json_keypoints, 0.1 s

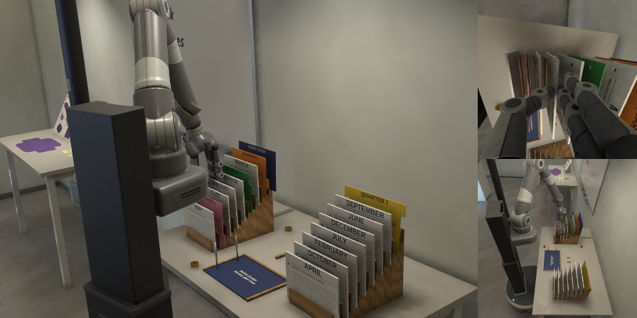R 484 233 226, 26 -7 -96, 93 -24 27, 3, tips 0 -17 175, 30 12 189, 0 9 189, -30 12 189. Base. Camera -889 -1152 861, 71 64 -28, 66 -75 -6
{"arm": {"points": [452.3, 241.3, 341.8, 473.4, 235.6, 223.3, 494.4, 230.2, 229.4], "thumb": [0.0, -16.6, 175.5], "index": [30.3, 12.1, 188.9], "middle": [0.0, 9.2, 188.9], "ring": [-30.3, 12.1, 188.9]}, "base": [0.0, 0.0, 0.000]}

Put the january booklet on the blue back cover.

{"arm": {"points": [451.6, 241.6, 329.7, 472.6, 235.9, 211.1, 494.0, 230.4, 217.4], "thumb": [0.0, -17.0, 175.6], "index": [30.3, 11.7, 188.8], "middle": [0.0, 15.7, 189.9], "ring": [-30.3, 11.7, 188.8]}}
